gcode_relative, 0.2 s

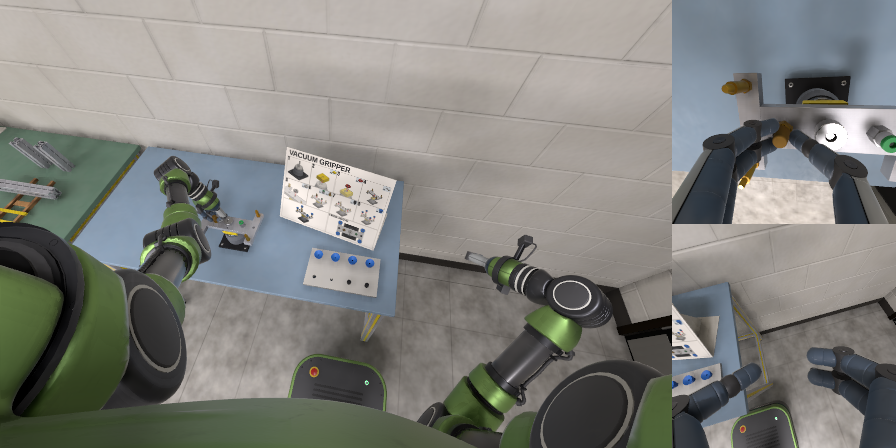R 442 -330 332, 59 -13 -80, -20 -98 1, 44, tips 0 -31 129, 12 30 131, -12 30 131. L 551 545 133, 2 12 -99, -14 -98 -13, 10, tips 0 14 146, 12 -14 147, -12 -13 147. Base. Camera 99 11 969, 51 9 -85, 18 -98 0

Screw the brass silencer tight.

T1 G91 G1 X0.0 Y0.0 Z0.0 A0.0 B0.0 C0.0 S43.7
T2 G91 G1 X-1.0 Y0.8 Z-0.2 A0.0 B0.0 C-24.4 S0.0
